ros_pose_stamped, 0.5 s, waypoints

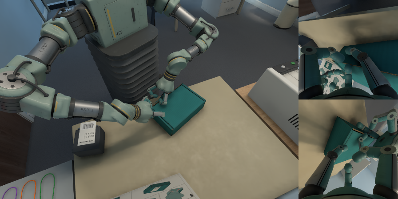R 443 -125 104, 0 67 -75, 0 75 67, 16, tips 0 -10 152, 16 9 108, -16 9 108. L 379 -59 50, 1 -55 -84, 0 84 -55, 10, tips 0 0 147, 16 -9 108, -17 -10 108. Base. Camera 725 -347 704, -48 33 -81, 65 76 -7
right_pose: {position: {x: 0.4429, y: -0.1247, z: 0.1045}, orientation: {x: -0.001, y: -0.934, z: -0.357, w: 0.002}}
right_gripper: {position: 0.0159}
right_thumb: {thumb_x: 0.0000, thumb_y: -0.0102, thumb_z: 0.1517}
right_index: {index_x: 0.0165, index_y: 0.0095, index_z: 0.1083}
right_middle: {middle_x: -0.0163, middle_y: 0.0093, middle_z: 0.1082}
left_pose: {position: {x: 0.3793, y: -0.0590, z: 0.0497}, orientation: {x: -0.003, y: 0.958, z: -0.286, w: 0.003}}
left_gripper: {position: 0.0097}
left_thumb: {thumb_x: 0.0000, thumb_y: -0.0001, thumb_z: 0.1469}
left_index: {index_x: 0.0162, index_y: -0.0090, index_z: 0.1079}
left_middle: {middle_x: -0.0174, middle_y: -0.0098, middle_z: 0.1084}
base: {forward: 0.0000, left: 0.0000, turn_left: 0.000}

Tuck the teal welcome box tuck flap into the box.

right_pose: {position: {x: 0.4299, y: -0.1604, z: 0.1411}, orientation: {x: -0.048, y: -0.911, z: -0.409, w: -0.024}}
right_gripper: {position: 0.0096}
right_thumb: {thumb_x: 0.0000, thumb_y: -0.0002, thumb_z: 0.1467}
right_index: {index_x: 0.0169, index_y: 0.0094, index_z: 0.1078}
right_middle: {middle_x: -0.0162, middle_y: 0.0095, middle_z: 0.1080}
left_pose: {position: {x: 0.3791, y: -0.0500, z: 0.0855}, orientation: {x: -0.003, y: 0.958, z: -0.285, w: -0.001}}
left_gripper: {position: 0.0094}
left_index: {index_x: 0.0162, index_y: -0.0091, index_z: 0.1078}
left_middle: {middle_x: -0.0169, middle_y: -0.0088, middle_z: 0.1102}
base: {forward: -0.0001, left: 0.0002, turn_left: 0.000}
